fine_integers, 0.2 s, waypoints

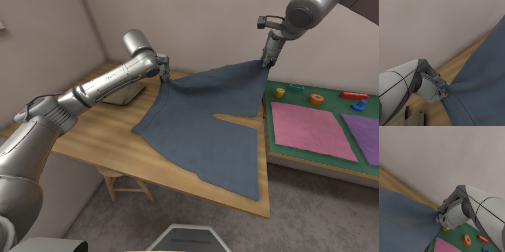R 674 -248 995, 15 -3 -99, 96 -23 16, 0, tips 17 41 134, 26 54 136, 6 54 136, -11 51 132. L 764 148 870, 15 -4 -99, -96 23 -15, 1, tips 17 -39 135, 26 -55 136, 7 -56 137, -11 -52 132. Base. Head 3 48. Camera 136 3 1227, 67 3 -74, 5 -100 0
67363,-24805,99467,23670,18703,1497,0,1693,4079,13422,2558,5406,13572,599,5412,13591,-1105,5064,13170,76373,14754,87003,-18860,23879,-1855,51,1662,-3927,13490,2582,-5549,13615,743,-5646,13666,-1106,-5154,13202,0,0,0,493,8296

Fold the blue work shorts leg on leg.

67140,-24769,99647,23661,18705,1512,0,2287,8531,10902,1857,2836,12210,529,3976,12802,-1104,5080,13178,76190,14814,87163,-18863,23870,-1852,0,2306,-8616,10841,1732,-2745,12178,484,-3984,12741,-1104,-5094,13175,-11292,2676,12,639,8297
